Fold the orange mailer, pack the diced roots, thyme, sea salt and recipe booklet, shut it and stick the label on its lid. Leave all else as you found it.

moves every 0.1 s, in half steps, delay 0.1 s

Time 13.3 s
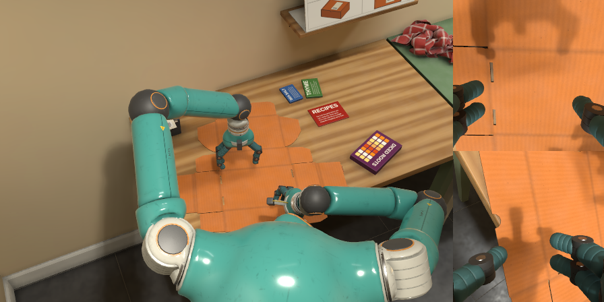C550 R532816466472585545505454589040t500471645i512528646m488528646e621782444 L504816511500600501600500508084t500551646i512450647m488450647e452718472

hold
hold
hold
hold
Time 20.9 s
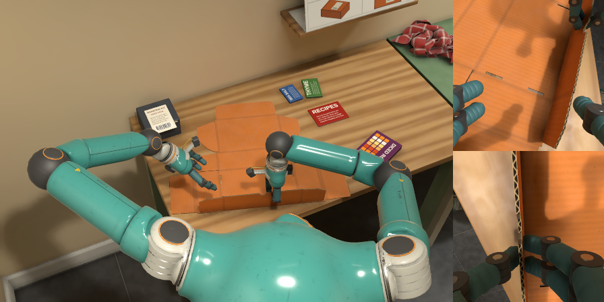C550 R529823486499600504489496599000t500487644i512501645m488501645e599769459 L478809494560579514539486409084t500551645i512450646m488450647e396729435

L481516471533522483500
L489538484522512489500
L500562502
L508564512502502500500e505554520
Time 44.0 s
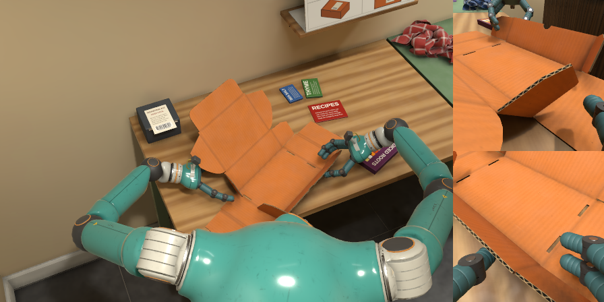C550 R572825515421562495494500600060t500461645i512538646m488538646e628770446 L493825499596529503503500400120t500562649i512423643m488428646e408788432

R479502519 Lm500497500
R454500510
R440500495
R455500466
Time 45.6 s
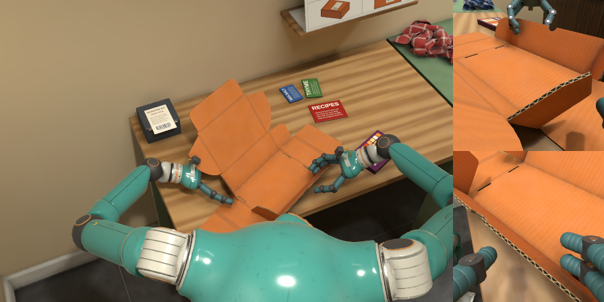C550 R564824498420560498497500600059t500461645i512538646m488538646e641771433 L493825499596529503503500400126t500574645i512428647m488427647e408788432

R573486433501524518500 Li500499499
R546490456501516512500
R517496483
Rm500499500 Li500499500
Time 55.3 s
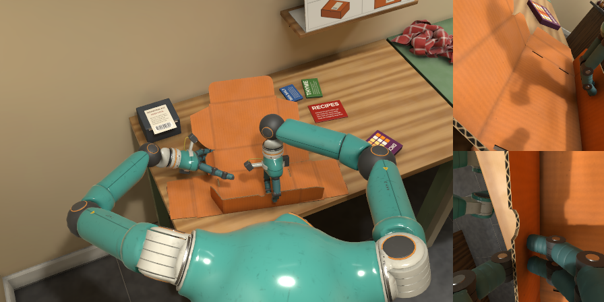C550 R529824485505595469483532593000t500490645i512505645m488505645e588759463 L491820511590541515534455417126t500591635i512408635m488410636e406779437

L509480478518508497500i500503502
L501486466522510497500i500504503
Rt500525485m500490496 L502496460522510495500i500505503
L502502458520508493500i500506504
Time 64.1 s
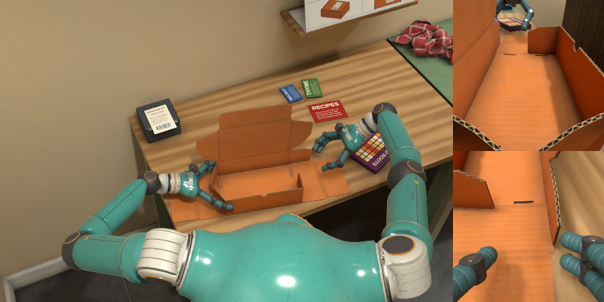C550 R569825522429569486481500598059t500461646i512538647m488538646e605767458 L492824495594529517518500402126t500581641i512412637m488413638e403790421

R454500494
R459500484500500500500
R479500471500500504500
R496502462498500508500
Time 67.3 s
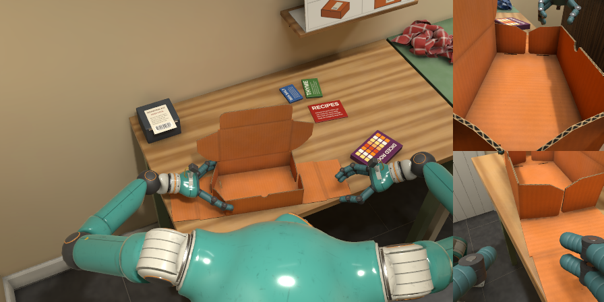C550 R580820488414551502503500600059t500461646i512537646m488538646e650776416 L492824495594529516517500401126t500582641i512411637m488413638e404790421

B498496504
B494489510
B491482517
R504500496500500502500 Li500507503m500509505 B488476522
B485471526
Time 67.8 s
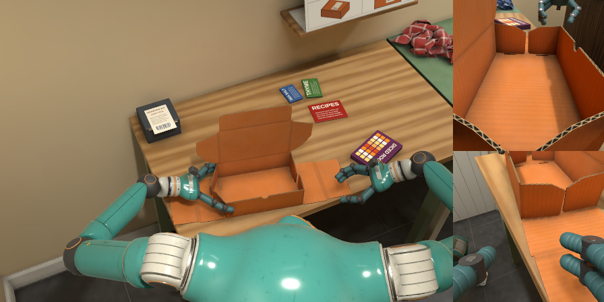C550 R580821487414551500500500600059t500461646i512537646m488538646e653776418 L492824492594529519520500402126t500582641i512411637m488412638e406790415

B484468529
B483466532
B483465533
B483465532
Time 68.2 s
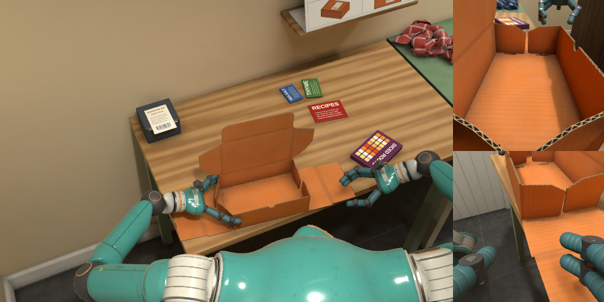C550 R584820484414550492491500600059t500461646i512537646m488538646e662777421 L496824481592529527528500404126t500582641i512412637m488412638e417790397

B484468529
B486472526
B488477522
B491482516
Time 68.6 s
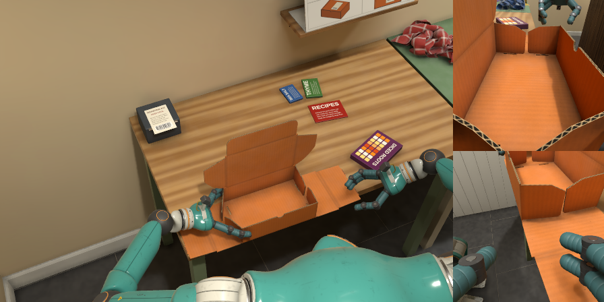C550 R588820481415550485482500598059t500461646i512537646m488538646e671777425 L501824470589529535537500407126t500582641i512412637m488412638e429790380

B494489510
B498496504
hold
hold
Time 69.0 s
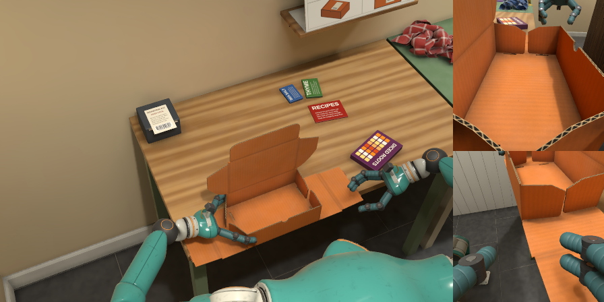C550 R590820480415550482479500598059t500461646i512537646m488538646e675777427 L503824466588529538540500408126t500582641i512412637m488412638e434790373

hold
hold
R518506503 Lt500491504i500506504m500511505
R536514506
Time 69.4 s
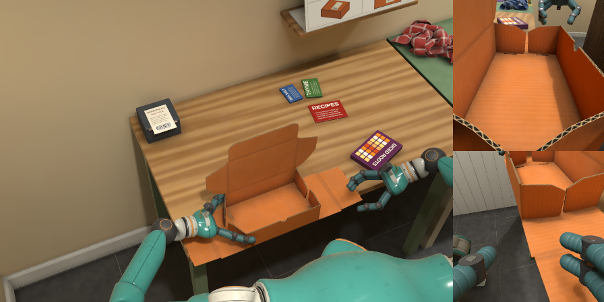C550 R590820480415550482479500598059t500461646i512537646m488538646e675777427 L503824466588529538540500408126t500582641i512412637m488412638e434790374

R559524512500498500500
R573536513
R561554511498498500500
R538572508
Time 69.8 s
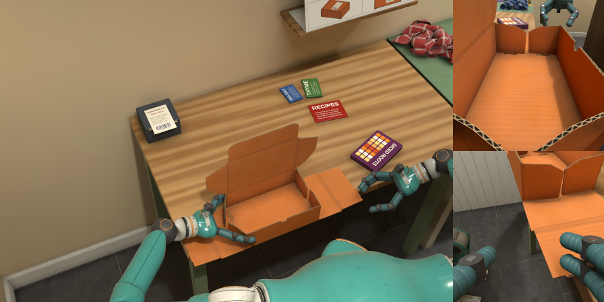C550 R601825482415550481478500598059t500461646i512537646m488538646e676778425 L503824466588529538540500408126t500582641i512412637m488413638e434790374

R506576502496500498500
R480566497
R458542492e476518509
R448518490e486508507
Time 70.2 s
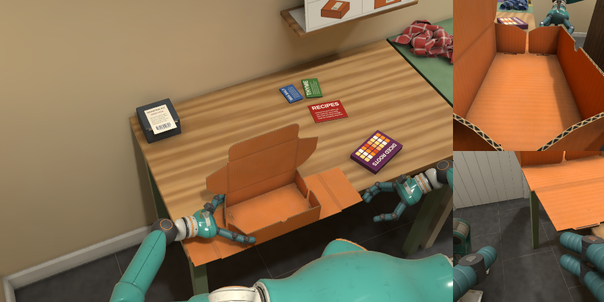C550 R604840482416549479478502597059t500461646i512537646m488538646e669785427 L503824466588529538540500408126t500582641i512412637m488413638e434790373

R456502492
R468498491
R480474495504500502500i500501500
R488448495510500504500
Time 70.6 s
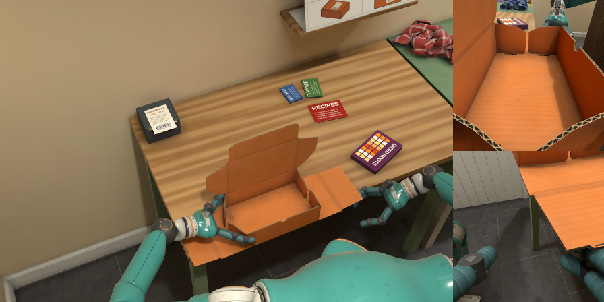C550 R595842481416550480478502597059t500461646i512537646m488538646e667786427 L502824466588529538540500408126t500582641i512412637m488413638e434790374

R490436494516498503500i500501501
R486436491516498503500
R477436487518498505500
R469440485520498509500
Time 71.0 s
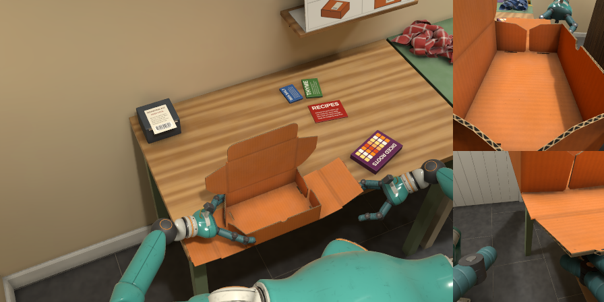C550 R592830479415550484477492597060t500461646i512539647m488538646e673782425 L502824466588529538540500408126t500583640i512412637m488413638e434790374

R459446482525498523500 Lt500489505i500506503m500509505
R451456478532498537500e503536468
R443470474538494546500e486562461
R437480473544494550500i500499499
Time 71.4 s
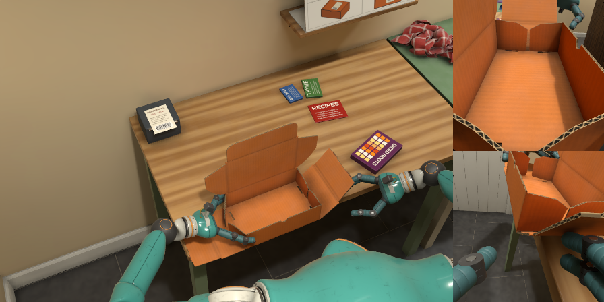C550 R583819476408539492479470593060t500461646i512539647m488538646e676784419 L503824466588529538540500408126t500583640i512412637m488413638e434790374

R435490473544496542500
R435498475541500530500
R439498487542498506500i500499500
R446498498541494484500
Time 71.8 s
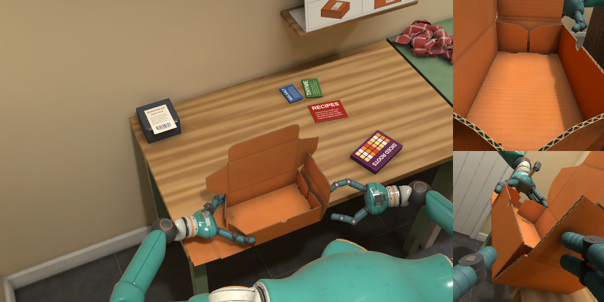C550 R569815471401512497490437577060t500461646i512538646m488538646e668800411 L503824466588529538539500408126t500583640i512413637m488413639e434790374

R458498506529494467500 Lt500488505m500508504
R468502507514498459500
R474504507508500458500
R476506505506500454500
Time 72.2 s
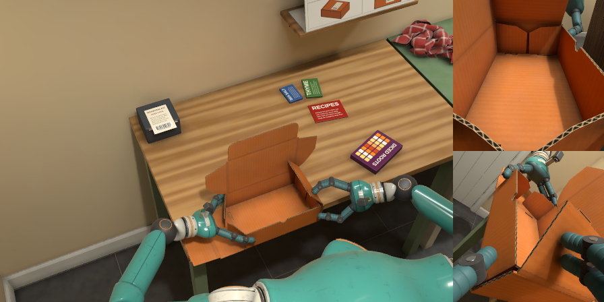C550 R560815472405532498474426562060t500461646i512538646m488538646e667794420 L502824466588529538540500408126t500582641i512412637m488413638e434790374

R474510501506492442500
R476516499507486428500
R478522499505490420500m500497501 Lt500491505m500510506
R484524501507494422500i500501500
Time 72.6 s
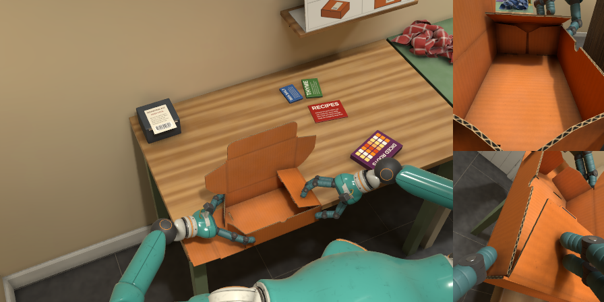C550 R555818472426567496443440556060t500461646i512537646m488540646e663777437 L502824466588529538540500408126t500581641i512411637m488412638e434790373

R498518500515484437500m500496501
R514522499522468453500m500492501
R520512499524460463500m500491500
R520510499525462467500m500490500
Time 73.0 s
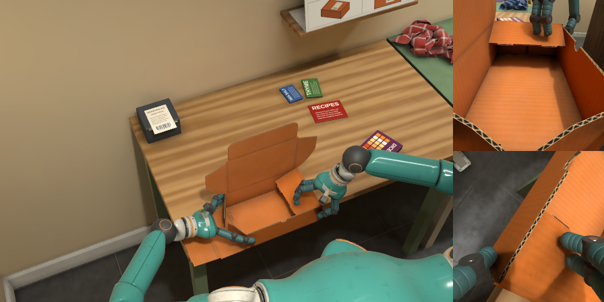C550 R555821473462592500416465541062t500461646i512538646m488543647e649766451 L502824466588529538540500408126t500583641i512412637m488412638e434790374

R514508499515476477500t500503500i500498500m500497500
Rt500507499i500495499m500496499
Rt500506499i500495500
R502504498498500498500t500498500i500501500m500494499 Lt500488505m500509504
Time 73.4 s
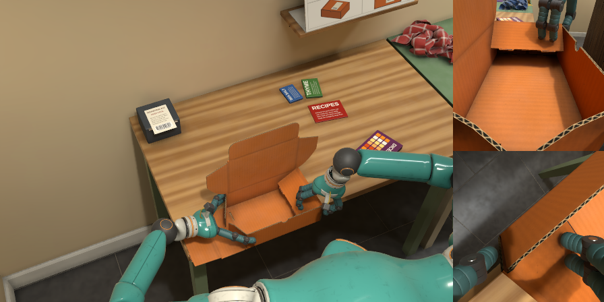C550 R558822473476597506405475521061t500462646i512538646m488542647e645763454 L503824466588529538539500408126t500583641i512412637m488412638e434790374

R500504502500496496500t500499501i500497501m500499500
R489512514511476484500t500505500i500497500m500496500e463486514
R477522531523456471500t500508499i500495500m500496500e431480523
R468526547519452465500e411482524
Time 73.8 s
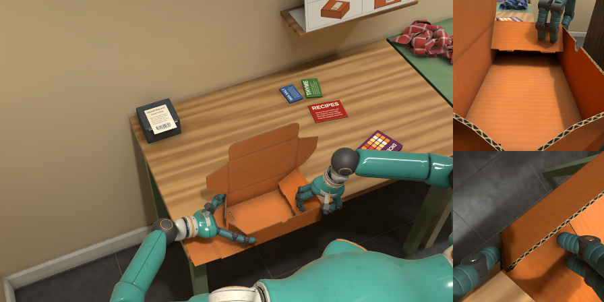C550 R557823474480598507403480513056t500465646i512534647m488542646e641761455 L503824466588529538540500408126t500583641i512412637m488412638e434790374

R468528551511456466500t500504499e405488518 L500500500
R475524535505450472500t500505499i500495499m500496500e422488511
R485520517501444478500t500506499i500495499m500496500 Li500508504m500511505
R494512504499460488500t500507499i500495500m500495500
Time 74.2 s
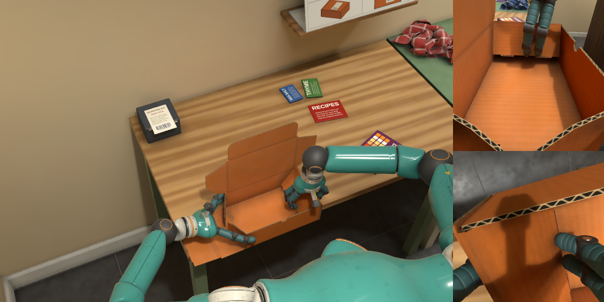C550 R552828483500599512403503476049t500469645i512531646m488539646e623758459 L502824467588529538540500408126t500582641i512411636m488411637e434790374

R496504500t500508499i500496500m500496500
Rt500510499i500495500m500495500
Rt500510498i500493499m500495499
Rt500511498i500492499m500495499
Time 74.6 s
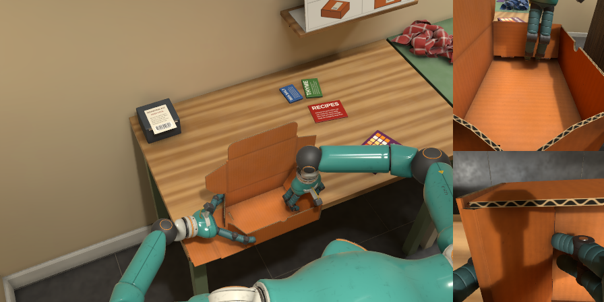C550 R552830484504599512409509459043t500471645i512529646m488534646e620757460 L502824466588529539540500408126t500582641i512411636m488412637e434790373

Rt500512497i500491498m500495499
Rt500513497m500495500
R498502498t500514496i500492498
R500502500498500506500t500516496i500491499m500495500
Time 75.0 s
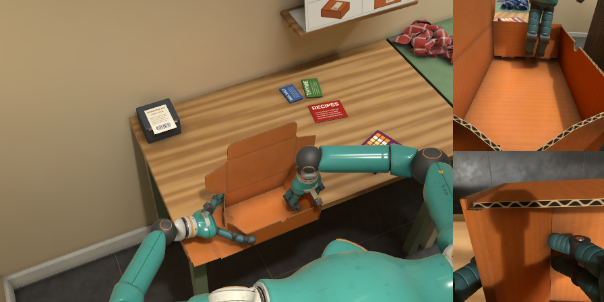C550 R552830485504599513409509459036t500473645i512525646m488528645e620757460 L502824466588529539540500408126t500582641i512411636m488412637e434790373

R502502500496500510500t500516496i500490498m500495499
R502500500493500514500t500515496i500489498m500494499 Lt500491504i500508505m500511506
R502498500491500516500t500516495i500489497m500494498
R502496500491500518500t500516495i500488497m500494499
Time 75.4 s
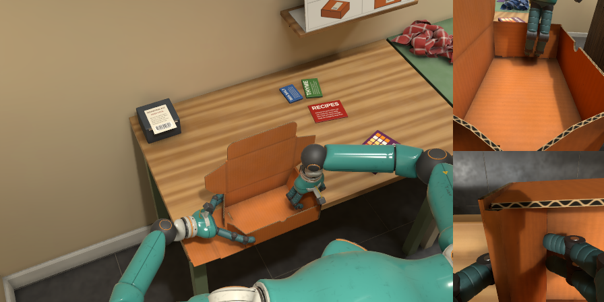C550 R553830485499599510409504459024t500480644i512520645m488523645e624758459 L502824466588529539540500409126t500582641i512411636m488412637e434790373

R504496500491500520500t500516495i500489497m500494499
R504494500493500520500t500516494i500489497m500494499
R502492500493500518500t500516494i500489497m500494499
R502492502493500516500t500516494i500489497m500494499
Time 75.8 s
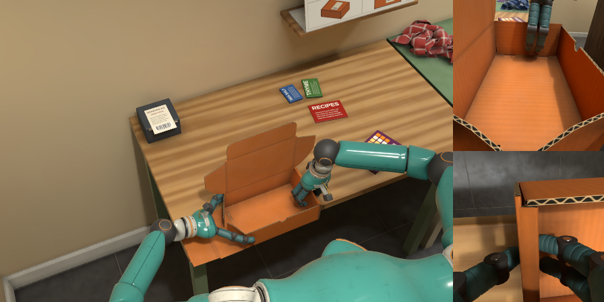C550 R555830486487599505409490459010t500487643i512513644m488516644e632760458 L502824466588529539540500409126t500582641i512411636m488412637e434790373

R500494500493500516500t500516493i500488496m500494498
R500494500493500514500t500516493i500488495m500494498
R498492500495500512500t500516493i500486495m500493498
R498494500496500510500t500517492i500485494m500492497
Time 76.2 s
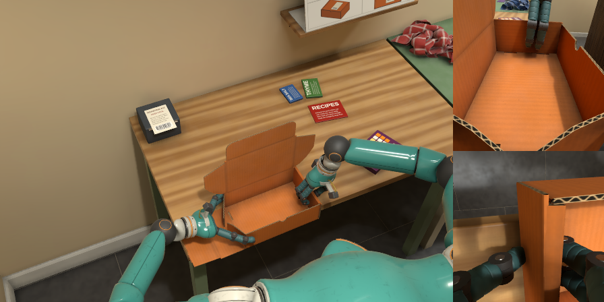C550 R556829486477597500411479460004t500490643i512511645m488513643e637762456 L502824466588529539540500409126t500582641i512411636m488412638e434790373

R498502498i500484493m500490496
R498508498t500518492i500483493
R496506498498502504500m500489496
hold
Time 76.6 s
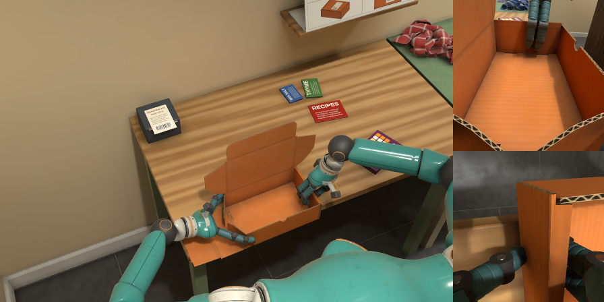C550 R556830486474596499412475460004t500491643i512512645m488513644e638763456 L502824466588529539540500409126t500582641i512411636m488412638e434790373

hold
R496498498500500502500
R496500498t500515493i500485494m500491496 Lt500494503i500506503m500508504
R496500500t500510495i500489495m500494497 L502500498t500498501i500502501m500502501
Rt500507497i500491496m500497498 L498498496t500501499i500499499m500499499
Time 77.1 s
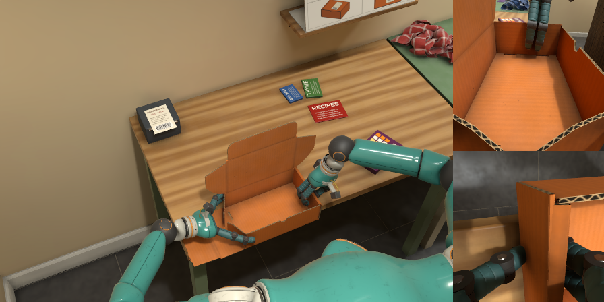C550 R556830486473596499412475460004t500491644i512512646m488513644e639763455 L502824466588529539540500409126t500583640i512411636m488412637e434790373

R496502500t500505498i500493497m500498499 L492498496t500502498i500497499m500498498
R496502502500500500500t500503499i500494498m500498499 L484494493t500504498i500496499m500497498
R498504502t500499501i500496499m500501500 L465488485t500506496i500495498m500495497
R498504502 L449484478t500510493i500494496
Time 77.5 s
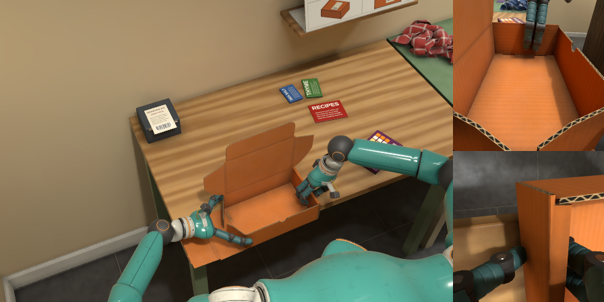C550 R555830487473596499412474460005t500491644i512512646m488514644e638763456 L500823465588529538540500408126t500586639i512407634m488409635e433790372

Ri500495498m500499499 L443482474i500497498
Rt500503499i500494498m500500501 L447482476t500506495i500500499
Rm500501501 L467490485i500502501
Lt500502499
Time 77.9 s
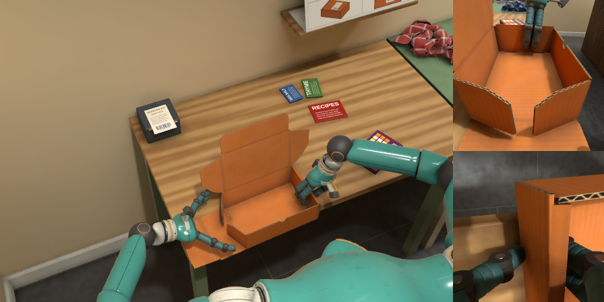C550 R555830487473596499412474460007t500489645i512512646m488515645e638764456 L488819460588529538540500408126t500594632i512404633m488406633e430785366

hold
hold
L503490468495498512500t500495504i500505503m500505503
L509476440487494525500t500487510i500512509m500512509e458414454
L528456455485496529500t500487509i500512508m500512508e455390484
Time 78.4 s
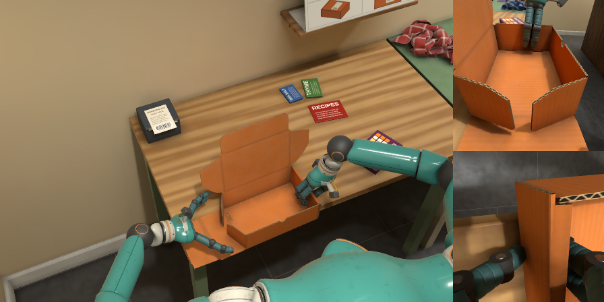C550 R555830487473596498412474460007t500490644i512512646m488516645e638764456 L488819458587532538540500408126t500595632i512406634m488406634e428782363

Rt500501500i500495499m500501501 L546444488487500529500t500487509i500512508m500513508e467396527
Ri500496499m500502501 L553442512496508538500t500487507i500514507m500514507e478408557
L555448520504516550500t500489505i500512506m500512506e491426578
L555460530514528559500t500490502i500511503m500510503
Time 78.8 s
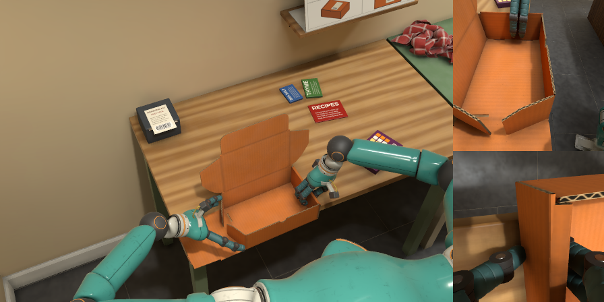C550 R555830487473596499412474460008t500490645i512513647m488517646e638764456 L496808453576555535540504408126t500580643i512420643m488421643e420760366

Rt500501500 L552478540523542569500i500510501m500510501
Rt500502500i500495499m500499500 L550490548527556575500i500513500m500512500
Ri500494498 L554494554523566579500t500498500i500512500m500512500
Rt500503499m500498499 L558494556517574579500t500494500i500512500m500512500
